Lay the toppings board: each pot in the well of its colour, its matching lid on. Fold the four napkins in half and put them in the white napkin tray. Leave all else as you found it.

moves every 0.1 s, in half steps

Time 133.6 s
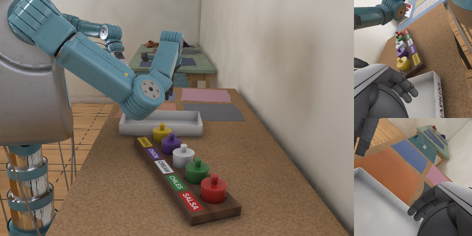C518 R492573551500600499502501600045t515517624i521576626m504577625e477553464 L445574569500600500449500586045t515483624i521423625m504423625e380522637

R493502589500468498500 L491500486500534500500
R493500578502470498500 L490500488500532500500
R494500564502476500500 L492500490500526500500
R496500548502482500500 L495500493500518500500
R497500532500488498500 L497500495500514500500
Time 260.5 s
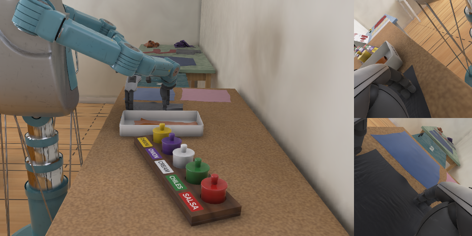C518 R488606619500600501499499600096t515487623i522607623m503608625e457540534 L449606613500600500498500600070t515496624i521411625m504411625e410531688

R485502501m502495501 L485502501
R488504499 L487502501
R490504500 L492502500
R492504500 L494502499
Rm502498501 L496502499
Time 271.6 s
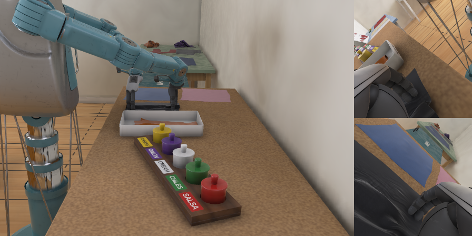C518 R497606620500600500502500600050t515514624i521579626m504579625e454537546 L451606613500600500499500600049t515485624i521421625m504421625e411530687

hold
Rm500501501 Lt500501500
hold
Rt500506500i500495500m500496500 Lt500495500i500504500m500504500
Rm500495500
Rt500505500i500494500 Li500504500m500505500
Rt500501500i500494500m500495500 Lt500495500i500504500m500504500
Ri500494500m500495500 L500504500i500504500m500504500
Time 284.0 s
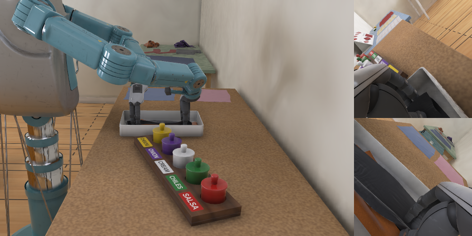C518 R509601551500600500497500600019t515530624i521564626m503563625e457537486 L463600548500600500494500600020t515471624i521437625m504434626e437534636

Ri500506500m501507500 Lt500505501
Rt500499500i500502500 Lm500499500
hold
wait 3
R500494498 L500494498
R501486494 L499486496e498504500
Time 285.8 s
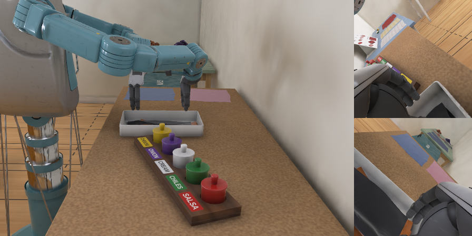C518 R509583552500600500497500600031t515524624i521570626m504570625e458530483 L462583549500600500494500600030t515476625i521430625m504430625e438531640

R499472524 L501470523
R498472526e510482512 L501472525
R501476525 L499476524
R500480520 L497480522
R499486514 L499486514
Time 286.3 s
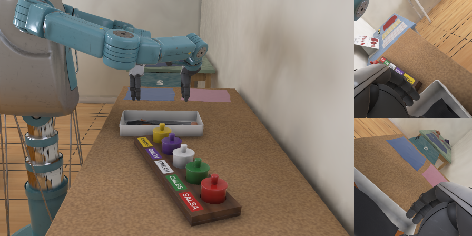C518 R509577558500600500497500600031t515524624i521570626m504570625e460526486 L462576555500600500494500600030t515476625i521430625m504430625e438528646

R500490510 L502490511
hold
R500498502 L500498502
hold
hold
hold
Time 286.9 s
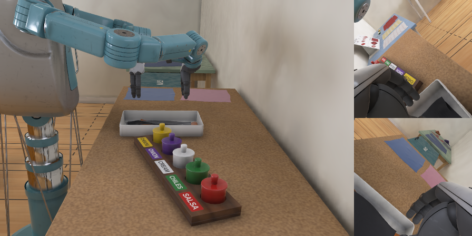C518 R508575559500600500497500600031t515524624i521570626m504570625e461526487 L462575556500600500494500600030t515476625i521430625m504430625e438527647

B501502500
B502510500
B504522500
B507534500
B510544501
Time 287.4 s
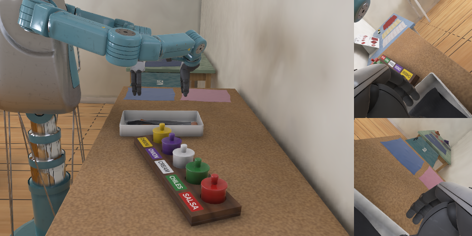C518 R508575570500600500497500600031t515524624i521570626m504570625e461526495 L462575567500600500494500600030t515476625i521430625m504430625e437527656

B511552501
B512558500
B513561500
B513562500
R502500500 B513561500
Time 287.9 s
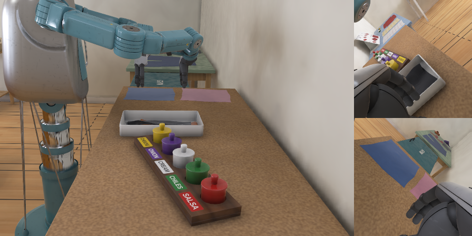C518 R508575605500600500496500600031t515524624i521570626m504570625e461526528 L462575602500600500493500600030t515476625i521430625m504430625e437527689

B512558500
B511552500
B509544500
B507535500
B505524500
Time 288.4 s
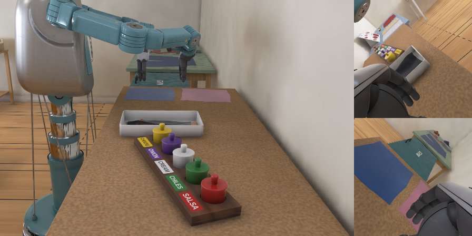C518 R508575630500600500496500600031t515524624i521570626m504570625e460526556 L462575627500600500494500600030t515476625i521430625m504430625e437527716

B503512500
hold
hold
hold
hold
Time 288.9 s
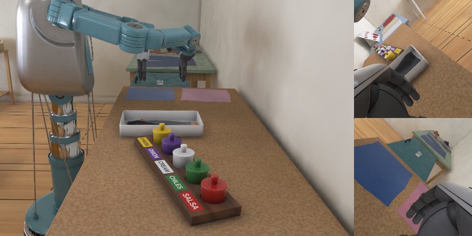C518 R508575631500600500496500600031t515524624i521570626m504570625e460526559 L462575628500600500494500600030t515476625i521430625m504430625e437527719

hold
hold
hold
R495500513t500494500i500505500m500506500 L495502515t500505500i500496500m500496500
R492502527t500488500i500511500m500511500 L489504530t500511500i500490500m500490500
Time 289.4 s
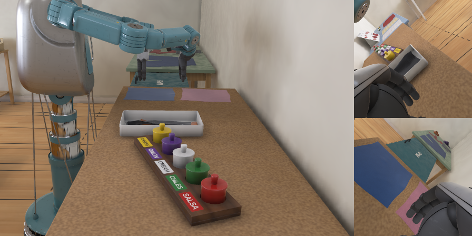C518 R507575633500600500496500600036t515522624i521572626m504573625e460526560 L461575630500600500494500600035t515478625i521428625m504428626e436527720

R487504542t500484500i500516500m500516500 L483508550500502500500t500515500i500485500m500485500
R483506551t500485500i500515500m500514500 L477508560t500516500i500485500m500485500
R479506561500502500500i500509500 L474510570500502500500i500490500
R478506565 L473510576500502500500
R477506567 L471512578
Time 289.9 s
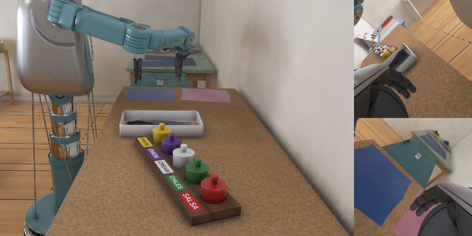C518 R503577648500600500497500600069t515505624i521589626m504589625e462527567 L455578648500600500495500600069t515495625i521411626m504411626e430529736

R477506567 L471512578500502502500e459496567
R480506565 L471510576502504500500
R478506565500502500500e507496544 L473510576502504500500
R478510565 L471514576
R476512562 L472518574500502502500
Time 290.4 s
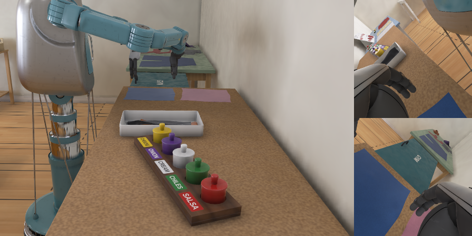C518 R497579666500600500498500600070t515504624i521589626m504589625e464528579 L448581668500600500497500600070t515496625i521411626m504411626e417529754

R475520560 L473528568
R476528554 L475536560
R478532544 L475542550
R480530535 L479542538
R485524523 L486532526
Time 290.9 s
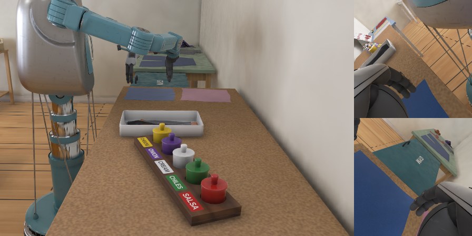C518 R491586678500600500498500600070t515504624i521589626m504589625e463531590 L441591682500600500498500600070t515496625i521411626m504411626e404531763

R490516516 L492522517
R496508507 L496512507
hold
L500500500
hold
R500500500
R500502502 L500502500
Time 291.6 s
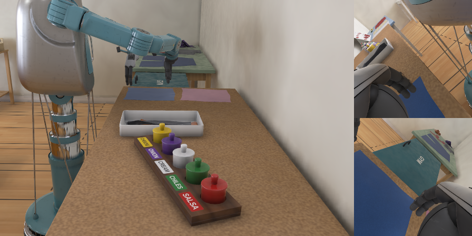C518 R490588679500600500498500600070t515504624i521589626m504589625e463533591 L441593683500600500498500600070t515496625i521411626m504411626e402532764

R501508506 L502506500
R502514511 L504510501
R501518513500502500500 L504514501
R503522515 L504518501
R504526517 L504520501
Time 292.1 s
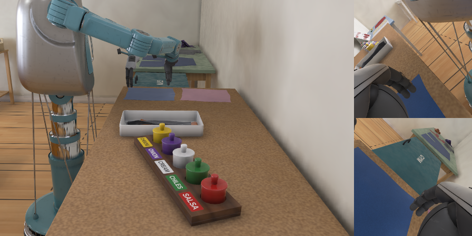C518 R491591682500600500499500600070t515504624i521589626m504589625e462534595 L442595683500600500498500600070t515496625i521411626m504411626e402533764

R504526519 L503520503
R504526519 L503520503
R504526519500502500500 L506520501
R502526517 L504520501
R503526515500502498500 L502520500
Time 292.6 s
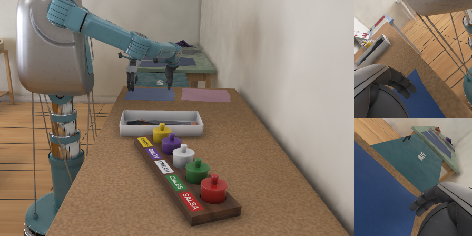C518 R492598687499600500500500600070t515504624i521589626m504589625e459537603 L443601684500600500498500600070t515496625i521411626m504411626e403536762

R502528511 L502522500
R501528506 L502520500
R502526502 L502516500
R502520500 L500512500
R500516500 L500510500
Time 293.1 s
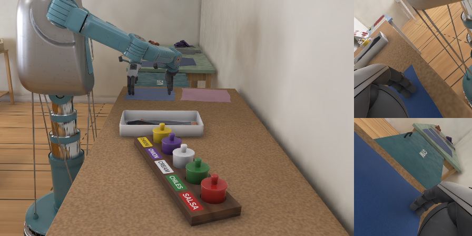C518 R492605688500600500500500600070t515504624i521589626m504589625e456540607 L443606684500600500498500600070t515496625i521411626m504411626e403538761

R500510500 L500506500
Lm500499500
Rm500501500
hold
Rm500502500 Lt500498500i500501500m500501500
Rt500504501i500499500m500498501 Lt501494500i500504500m500503500
Rt500510501i500493500m500492501 Lt501492500i500505500
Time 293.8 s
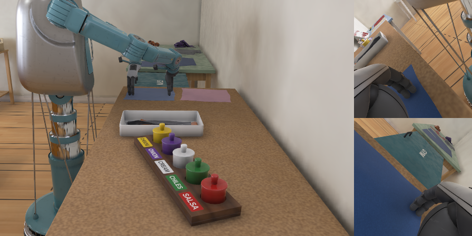C518 R492606689500600501500499600069t515505624i521588626m504588625e456541607 L443606684500600500498500600067t515495625i521413626m504412625e402538761

Rt500513500i500489499m500488500 Lt501491500i500506500m500504500
Rt500510500i500490500m500488500 Lt500492500i500506500m500505500
Rt500509500i500489500m500502500 Lt500492500i500506500m500505500
Rt500502500i500498500m500499500 Lt500492500i500506500m500505500
Rt501507499i500497499m500497499 Lt500492500i500506500m500504500
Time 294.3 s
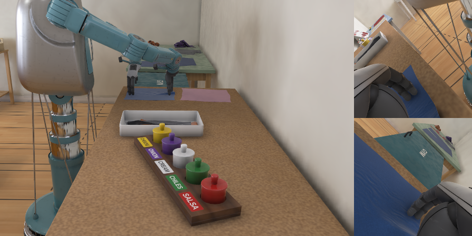C518 R492606688500600500501500600051t515512625i521575625m504581625e456541607 L443606684500600500498500600055t515488625i521418626m504419625e403538761

Rt501509499i500496499m500495499 Lt501492499i500507499m500504499
Rt501510499m500495500 Lt501492499i500507499m500504499
Rt501510499i500496500m500496500 Lt501492499i500506500m500504500
Rt500510499i500497500m500496500 L500504500t500492499i500505500m500504500
Rt500508499i500496500m500495500 Lt500492499i500505500m500504500
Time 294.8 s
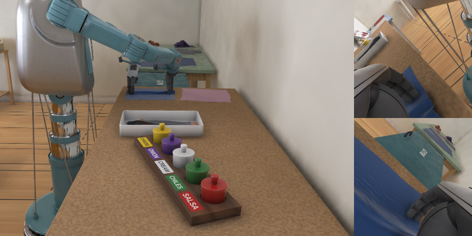C518 R492606689500600500500500600038t516520624i521570625m504576625e456541607 L443606684500600500498500600039t515479624i521425625m504425625e403538761

Rt500507500i500496500m500495500 Lt500494499i500506499m500505500
Rt500506500i500496500m500495500 Lt500495499i500507499
Rt500505499i500496499m500494499 Lt500496500m500504500
Rt500505499i500496499m500495499 Lt500497500i500506500m500503500
Rt500503500i500498500m500496500 Lt500497500i500506500m500503500
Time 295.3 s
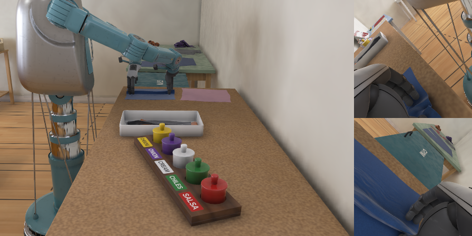C518 R492606688500600500500500600026t516525623i521564624m504569624e456541607 L443606683500600499498501600028t515473623i521429625m504431624e403538761

Rt500501500i500501500m500499500 Lm500503500
Ri500501501m500499501 Lt500499500
Rt499500500 Lt500501501i500503500
Rt500502500i500499500m500499500 Lt500499500i500504499m500501500
Rt500507499i500496499m500497499 Lt500496499i500507499m500503500
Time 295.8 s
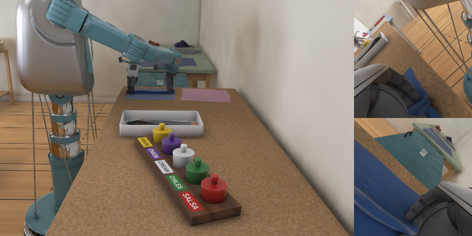C518 R492606688500600500500500600026t516524624i521564625m504567625e456541607 L443606683500600499498501600024t515472623i521431625m504434624e403538761

Lt500495499
Rt500508499 Lt500496499i500506499
Ri500498500m500499500 Lt500497500i500505499m500502500
Rt499498501i500504502m500502502 Lt500497500i500505499
Ri500500502m500498502 Lm500502500
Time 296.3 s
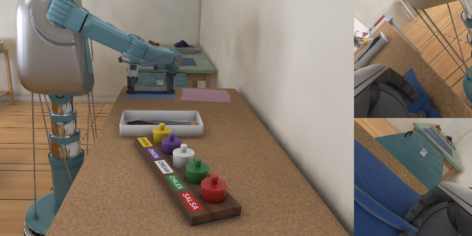C518 R492606688500600500501500600022t516527624i521562625m504565625e456540607 L443606684500600500498500600014t516466623i521436624m504437624e403538761

Ri500498501m500497501 Lt500498500i500505500m500502500
Ri500496500m500495500 Lt500498500m500502500
Ri500495500m500495500 Lt500497500i500505499m500502500
Ri500495500m500494500 Li500506499m500503500
Ri500495500m500494500 Lt500497500
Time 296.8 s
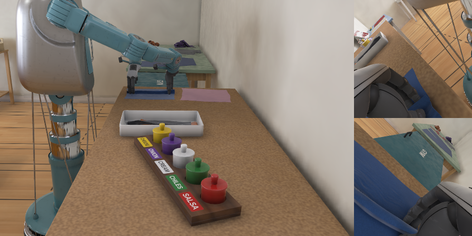C518 R492606689500600501500499600018t515524625i521555626m504560626e456541608 L443606684500600499498501600008t516463623i521439625m504441625e403538761

Ri500494500m500499500 Li500505499m500503500
Ri500494500m500500499 Lt500497499i500506498
Ri500494499 Lt500497499m500502500
Rt500506499i500497499m500497499 Lt500497499m500502499
Rt501510498i499496498m500495499
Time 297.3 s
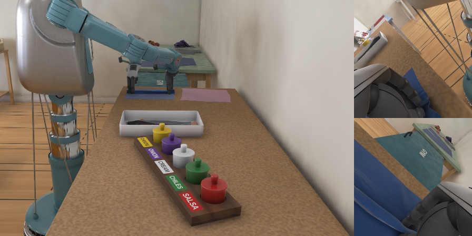C518 R492606689500600500500500600011t515527624i521548625m504558625e456541607 L443606684500600500498500600002t516461622i521444623m504443624e403538761

Rt501512498i499496498m500495499
Ri500496498m500496499 Lm500501500
Rt501511498 Li500502500
Rt501511498m500498500
Ri499496499 Lt500497499
Rt501512497m500498500 Lm500501500
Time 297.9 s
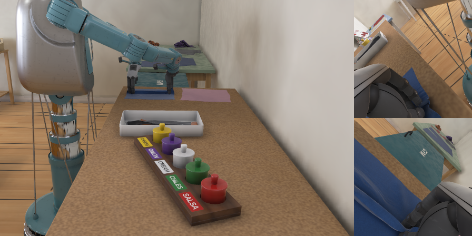C518 R492606688500600500501500600006t515529624i521547624m504553624e456540607 L443606684500600500498500600001t516461622i521445624m504444624e403538761

Ri499495498
hold
Li499502500
hold
Rt501513497i499491496m500498499 Lt500498500i500501500
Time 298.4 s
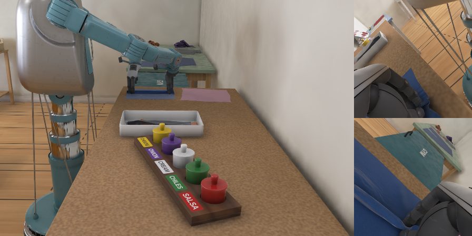C518 R492606688500600500500500600003t515532623i521548625m504552624e456541607 L443606684500600500498500600001t515461622i521445624m504444624e403538761

Rt502521493i498486493m500495497 L502496500t500508502i500491502m500490502
Rt503524491i497483492m500494497 L502492500t500524503i501476502m500482502e505490503
Rt503524491 L500488500t500531502i500472501m500472501
L500486500t500525500i500479500
Rt503525490i497483491m501495498 L500486500i500488499m500486499
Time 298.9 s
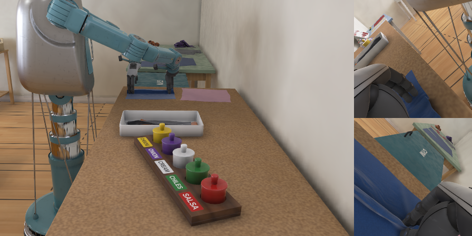C518 R492606688500600500501500600000t515534624i522547624m504549623e456541607 L443604684500600500498500600055t515489625i521418626m504418626e403537762

L500488500
Rt503525490 L500492500
L502494500
Rm500495498
hold
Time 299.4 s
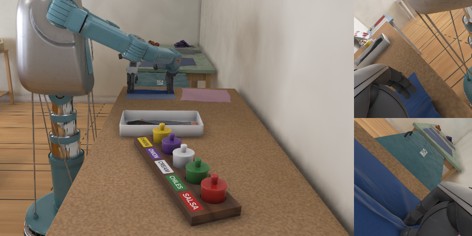C518 R492606688500600500501500600000t515534623i521548625m504548623e456541607 L443602684500600500498500600066t515494624i521413625m504413625e403536762

hold
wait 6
L500504500
L502508500
L502512500
L502514500
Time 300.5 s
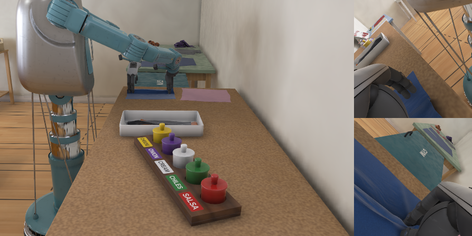C518 R492606688500600500501500600000t515534623i521548625m504548623e456541607 L443603684500600500498500600066t515494624i521413625m504413625e403536762

L502516500
L504514501
L504512501
L502508500
hold
hold
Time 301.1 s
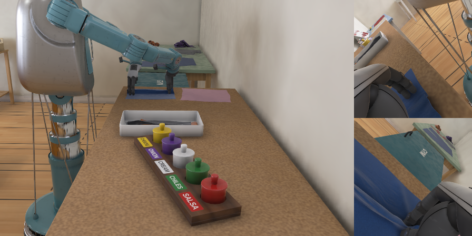C518 R492606688500600500501500600000t515534623i521548625m504548623e456541607 L444606684500600500498500600066t515494624i521413625m504413625e403538761

Lt500494500i500505500m500505500
hold
Li500505500
Lt500495500i500505500m500505500
Li500505500m500505500
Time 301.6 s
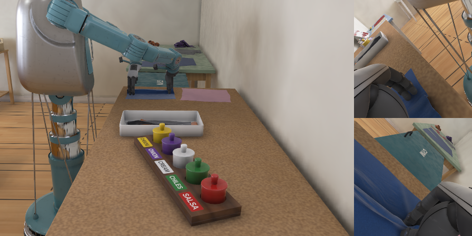C518 R492606688500600500501500600000t515534623i521548625m504548623e456541607 L444606683500600500498500600056t515489624i521417625m504418625e403538761

Lt500496500i500505500m500505500
Lt500496500i500505500m500505500
Lt500496500i500505500m500505500
Lt500496500i500505500m500505500
Lt500496500i500505500m500505500
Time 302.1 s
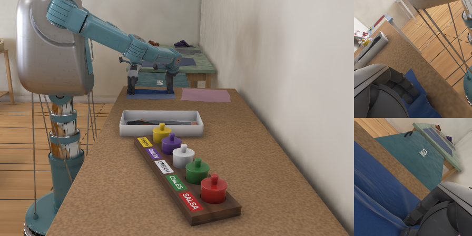C518 R492606688500600500501500600000t515534623i521548625m504548623e456541607 L444606683500600500498500600047t515485625i521420626m504426625e403538761

Lt500496500i500505500m500505500
Lt500495500i500505500m500505500
Lt500495500i500505500m500505500
Lt500495500i500506500m500505500
Lt500495500m500505500
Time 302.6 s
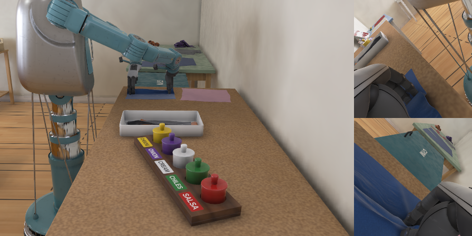C518 R492606688500600500501500600000t515534623i521548625m504548624e456541607 L444606683500600499498501600037t515480625i521423626m504434625e403538761

Lt500495499i500506499m500505500
Lt500495499i500507499m500505500
Lt500495500m500505500
Lm500505500
Lt500497500i500505500m500505500
